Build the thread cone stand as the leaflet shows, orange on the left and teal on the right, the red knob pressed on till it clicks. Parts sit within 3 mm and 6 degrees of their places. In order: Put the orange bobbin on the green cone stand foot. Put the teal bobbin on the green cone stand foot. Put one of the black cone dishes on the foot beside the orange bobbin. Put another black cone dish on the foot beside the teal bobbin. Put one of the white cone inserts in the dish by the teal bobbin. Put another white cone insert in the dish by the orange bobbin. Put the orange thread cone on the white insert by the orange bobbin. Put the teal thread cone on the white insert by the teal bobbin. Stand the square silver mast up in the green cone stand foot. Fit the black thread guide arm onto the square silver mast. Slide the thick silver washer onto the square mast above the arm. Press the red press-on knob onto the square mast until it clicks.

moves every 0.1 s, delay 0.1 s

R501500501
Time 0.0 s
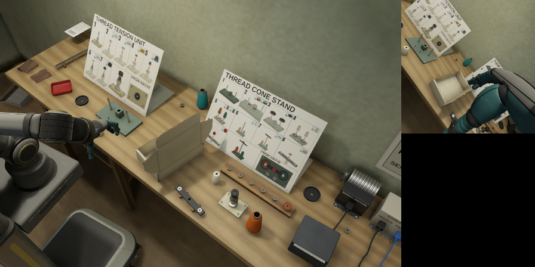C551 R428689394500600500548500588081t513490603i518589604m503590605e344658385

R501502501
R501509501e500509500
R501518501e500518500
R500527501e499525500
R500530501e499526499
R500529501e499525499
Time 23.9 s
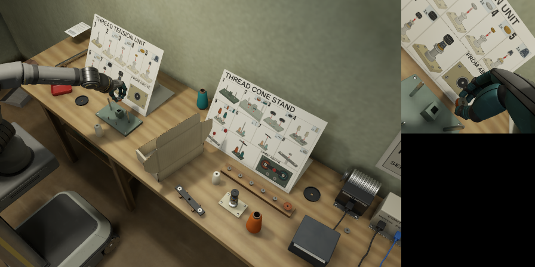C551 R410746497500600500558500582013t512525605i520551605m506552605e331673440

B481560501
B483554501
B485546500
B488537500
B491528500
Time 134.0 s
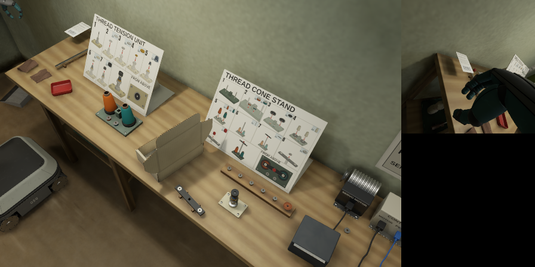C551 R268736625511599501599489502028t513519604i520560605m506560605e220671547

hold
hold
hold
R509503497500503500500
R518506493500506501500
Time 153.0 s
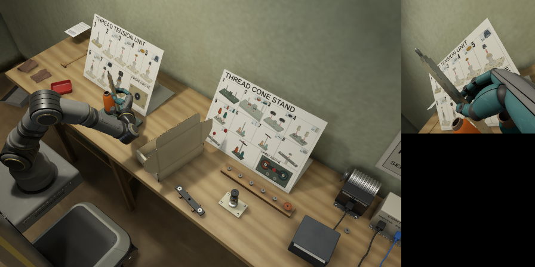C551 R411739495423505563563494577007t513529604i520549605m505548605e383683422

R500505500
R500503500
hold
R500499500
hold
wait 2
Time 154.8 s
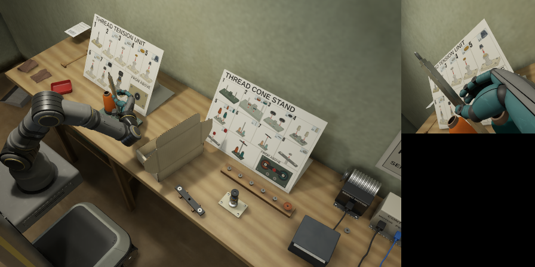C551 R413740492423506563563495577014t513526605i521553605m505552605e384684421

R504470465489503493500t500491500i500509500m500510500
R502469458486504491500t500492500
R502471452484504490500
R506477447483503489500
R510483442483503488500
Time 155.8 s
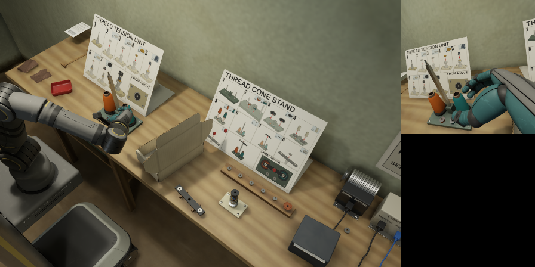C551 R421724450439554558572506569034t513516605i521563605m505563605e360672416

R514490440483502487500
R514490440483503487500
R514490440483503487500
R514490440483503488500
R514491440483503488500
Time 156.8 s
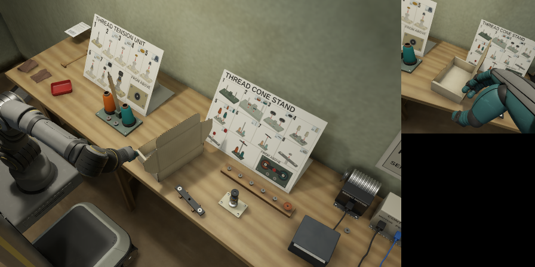C551 R437719397472593525580508559034t513516605i521563605m505563605e364674409

R542536496492498492500
R546541503494497492500
R547544505494497492500
R548544506494497492500
R548545506494497492500
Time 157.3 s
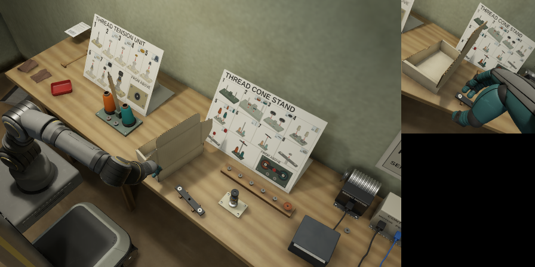C551 R455734393483598513579505561034t513516605i521563605m505563605e376680406

R548544506494497492500
R547544506495497492500
R544542506495498492500
R540539506495498493500
R533531506496498494500
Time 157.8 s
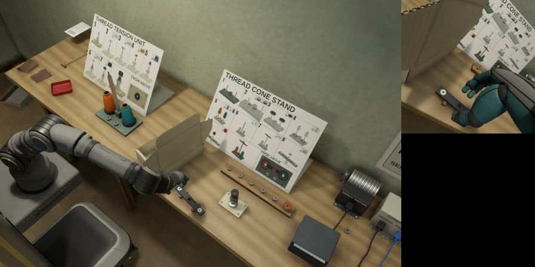C551 R476753395494600504577502564034t513516605i521563605m505563605e390692403

R526523504497498495500
R515514503
R507506502
hold
hold
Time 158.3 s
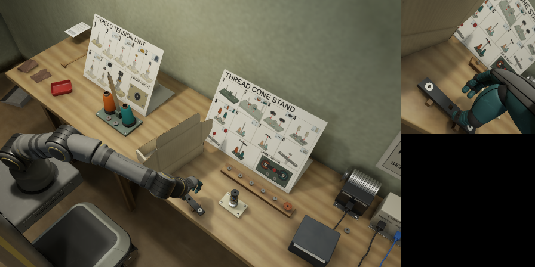C551 R487763396500600500575500566034t513516605i521563605m505563605e397701403

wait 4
R500499501
hold
hold
R499504501
R499508501
R499514501500501501500
R499516500
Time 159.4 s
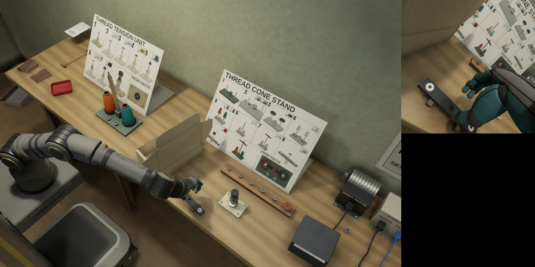C551 R486764396500600500575500566034t513516605i521563605m505563605e397701403

R499517500
R499515500
R500511500
R500508501t500504500i499498500m500497500
R500505501t500506500i499496500m500495500
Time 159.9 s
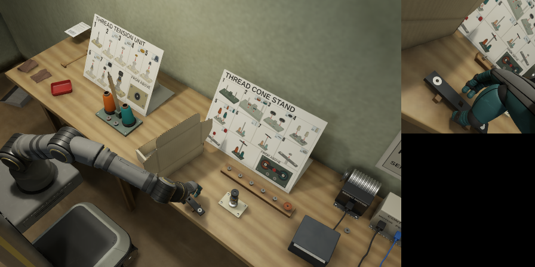C551 R486771396499600500576500565034t513516605i521563605m505563605e398703402

hold
R500501500t500505500i500496500m500495500
Rt500504500i500496500m500495500
Rt500504500i500496500m500495500
Rt500502500i500496500m500498500
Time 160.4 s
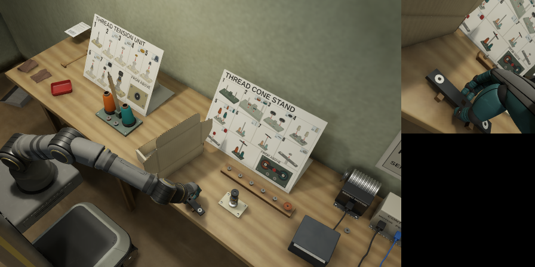C551 R486772396499600500576500565021t513523605i520557605m505556605e398703402

Rt500499500i500496501m500501500
Rt500504499i500500499m500498499
Rt500510497i500498499m500495498
Rt501516495i499496498m500493497
R500500501i499495499
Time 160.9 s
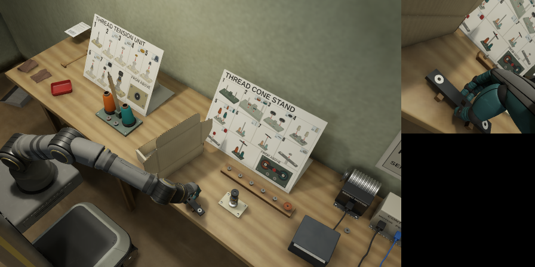C551 R486772396499600500576500565019t513524605i520555605m506555605e398703402

R500499501i499494499m499493498
R499495501t501512497
R498489500
R494480498
R489472496
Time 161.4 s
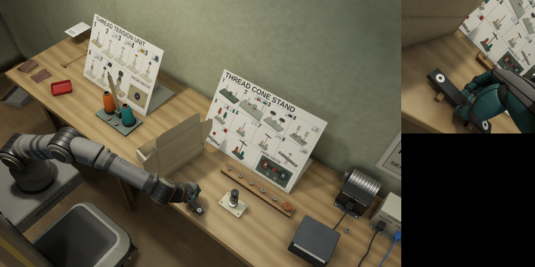C551 R486771396499600500576500565017t513525604i520555605m505555605e398703402

R481463493
R474457490
R467453487
R463452485
R460451484
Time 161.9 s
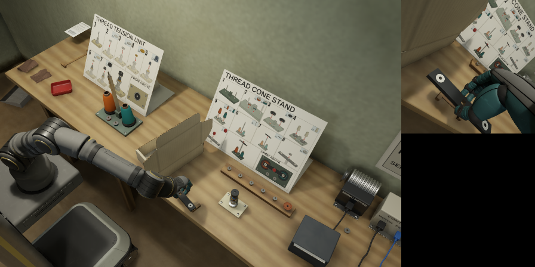C551 R477755393500600500576500565017t513525604i520555605m505555605e389691403

R460451485500499501500
R460451486
R461453490
R463457500500499501500
R466461512500498500500
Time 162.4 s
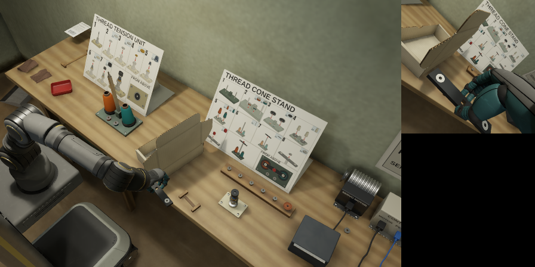C551 R460734386500600500575500566017t513525604i520555605m505555605e374680405

R469467528500497500500
R472471541500496501500
R474475551500496501500
R475477555500496501500
R475478556500496501500
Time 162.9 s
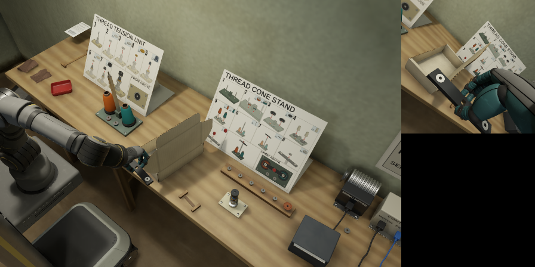C551 R446719398500600499573500569017t513525604i520555605m505555605e359672413

R475478557501496501500
R475478556501496501500
R475478557501496500500
R475478556500496500500
R475479556500496500500e473502512
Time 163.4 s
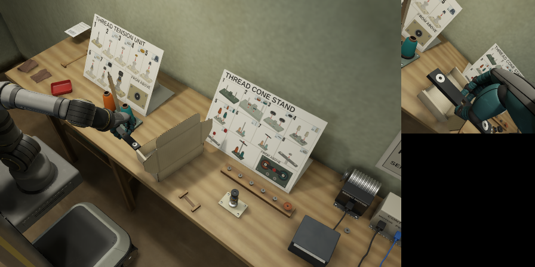C551 R434710422500600500568500573017t513525604i520555605m505555605e343670420

R476481557
R477484557501497501500
R479489559t500512496i499494498
R481494560501497500500
R483499562
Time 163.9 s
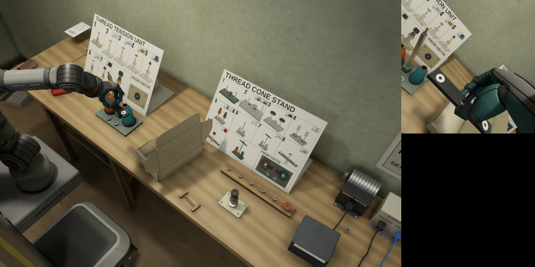C551 R423702448500600500565501576017t513525604i520555605m505555605e332671424

R484502562500499500500
R484504563
R484504563e501500506
R485505561e504500507
R486506557
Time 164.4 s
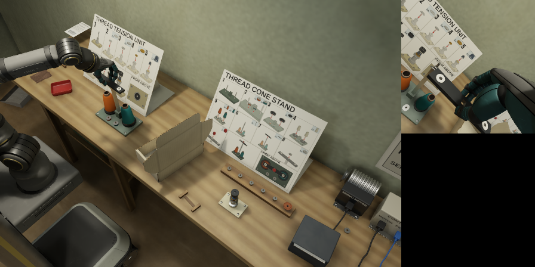C551 R415703475499600499564501577017t513525604i519555605m505554605e330672425

R489508548
R491509538
R495511524501499500500
R497510513
R500507505
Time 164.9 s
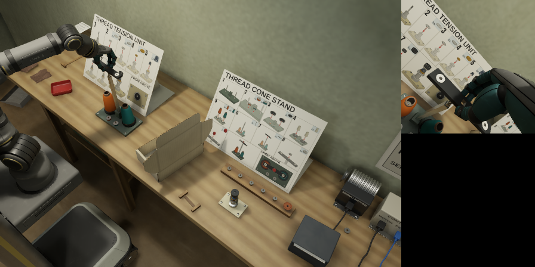C551 R409706495499600499564501577017t513525604i519555605m505554605e333671427

hold
hold
hold
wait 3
R502500499
hold
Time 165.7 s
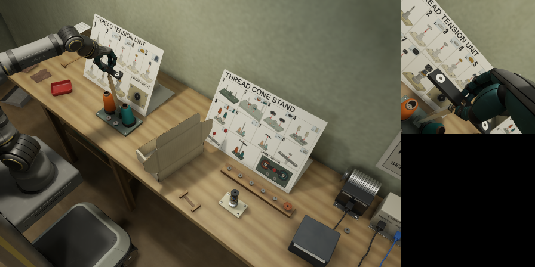C551 R409708496499600500563500578017t513525604i519555605m505554605e334671427

hold
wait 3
R500501500500499499500
R500503500501499498500
R499504500501498498500
R500504500501498498500
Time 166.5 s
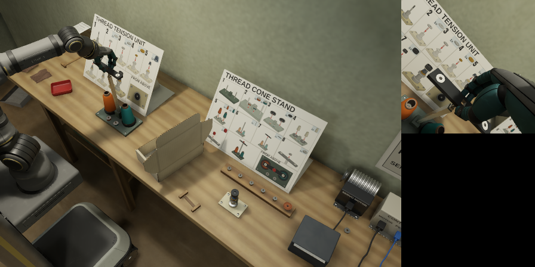C551 R409709496501600500563500578017t513525604i519555605m505554605e333671427

R501505500
R501506500
R501507500
R500507500
R500507500
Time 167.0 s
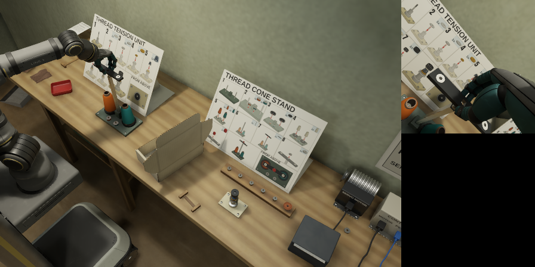C551 R409711496502600501561498579017t513525604i519555605m505554605e332671427

R500506500
R501505500
R502504500
R501504500
R501505500
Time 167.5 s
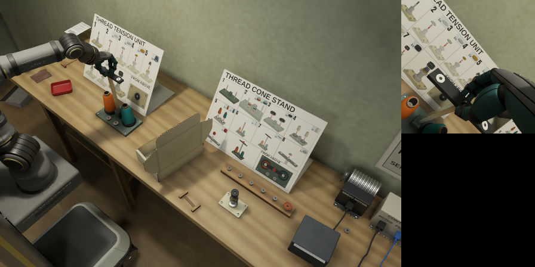C551 R409714496502600501561498579017t513525604i519555605m505554605e332671427

R501506500t500512497i500494498m500493497
R501506500
R501506500
hold
hold
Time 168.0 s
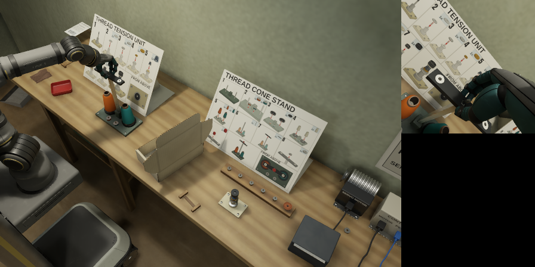C551 R409716496502600501561498579017t512524604i520554605m505554605e332671426

R501500500
hold
hold
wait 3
R501500500t501507498i500497499m500496498
R501499500t500501500i500499500m500499500
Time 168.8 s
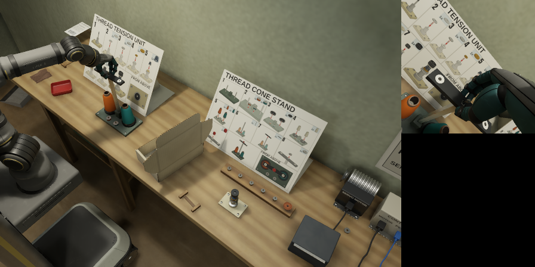C551 R409716496502600501561498579017t512524604i520554605m505554605e332671426

Rt500499500i500501500m500501500
R501499501t500499500i500502500m500502500
R501497501t500498500i500503500m500502500
R501494500t500498500i500503500m500503500
R501490500t500495500i500504500m500504500
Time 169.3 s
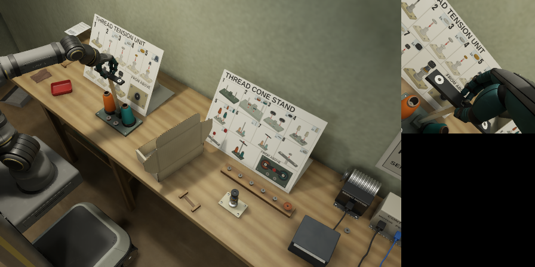C551 R409715496502600501561498579023t512521605i520557605m505557605e332671426

R501487500t500496500m500504500
R500487500
R501489500
R501493500t501500500i500501501
hold
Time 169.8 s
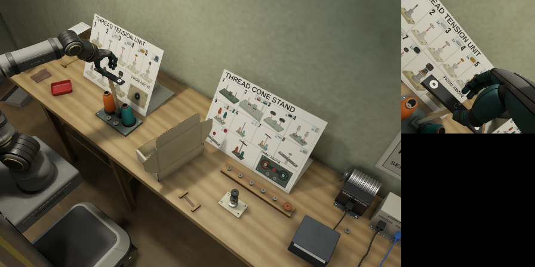C551 R409710496502600501561498579030t512518605i520560605m505561605e332671426

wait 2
Rt500499500i500501500
Rt500493501i499508501m499493497
Rt500483501i496518501m499479481
Rt500476499i496523499m499478468
Rt500479498i495519497m499485465
Rm500495479
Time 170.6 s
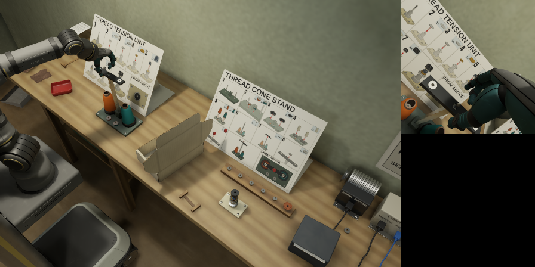C551 R409710496502600501561498579044t513503606i518578607m504541587e332671426

Ri497504498m501499489
hold
Rm501500497
Rt500499500
hold
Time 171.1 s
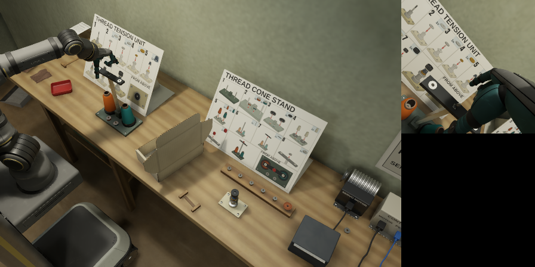C551 R409710496502600501561498579060t513489603i513588604m505537563e332671426

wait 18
R504498499t500503501i499497501
R509497497500501501500t500508501i499489497
R514495496t500511498i499483489
R516494495501501501500t500512492i500485487
R515494495t500511487i501490490
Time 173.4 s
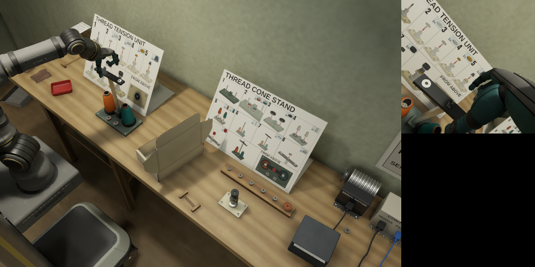C551 R412709495502600501562498579043t513499604i512573598m505537562e334671426

R513495496t500510489i501490497
R509497497500501500500t501511493i501497499
Rt501510497i501495500
Rt500501499i501495499
Rt500499500i500498500
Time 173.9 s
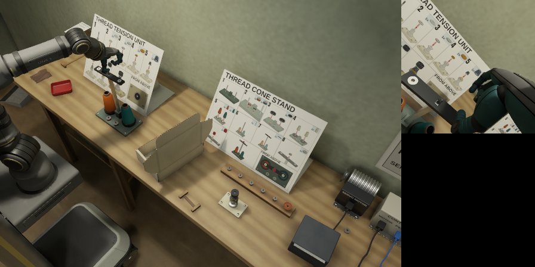C551 R416707494501600502563498578021t514516591i514562591m505537562e338670426

Rt500502499
Rt500503500
Rt500500499i500499500 B500497500
Rt500502499i501495499m500500499 B500491500
Rt500501500i500499500m499500500 B501484500
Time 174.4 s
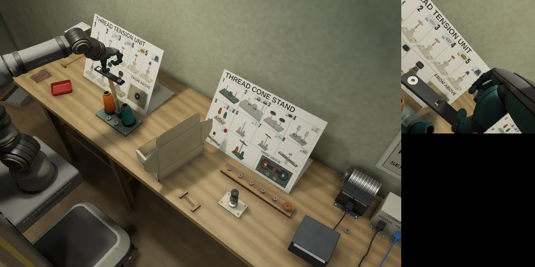C551 R416707494501600502563498578020t514516590i514560591m505537562e338671426

Rt500505499i500497499m500500499 B502477500
Rt500501501i499503501m500500501 B502470500
B502464500
B502458500
Ri500501500 B502453500
